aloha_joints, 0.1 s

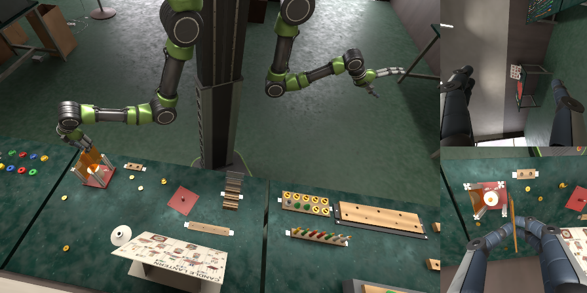R joints 90 13 99 -16 -81 -152, 55 -720 325, 6 8 -100, 49 86 9, 0, tips 0 -7 145, 12 8 146, -12 7 146. L joints 60 -5 132 -1 -85 0, 339 663 513, 49 86 -14, -7 -12 -99, 126, tips 0 75 145, 12 -74 147, -12 -74 147. Torso joints 833. Base. Camera 818 -401 1176, -53 24 -81, 38 92 3
[1.038, -0.086, 2.303, -0.010, -1.487, 0.006, 1.00, 0.000, 0.075, 0.145, 0.012, -0.074, 0.147, -0.012, -0.074, 0.147, 1.578, 0.233, 1.728, -0.277, -1.421, -2.660, 0.00, 0.000, -0.007, 0.145, 0.012, 0.008, 0.146, -0.012, 0.007, 0.146, 0.833, 0.000, 0.000, 0.000]

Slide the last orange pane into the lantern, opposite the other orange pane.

[1.038, -0.086, 2.302, -0.011, -1.487, 0.007, 1.00, 0.000, 0.075, 0.145, 0.012, -0.074, 0.147, -0.012, -0.074, 0.147, 1.623, 0.263, 1.670, -0.281, -1.387, -2.666, 0.00, 0.000, 0.013, 0.134, 0.012, -0.007, 0.139, -0.012, -0.008, 0.139, 0.833, 0.000, 0.000, 0.000]
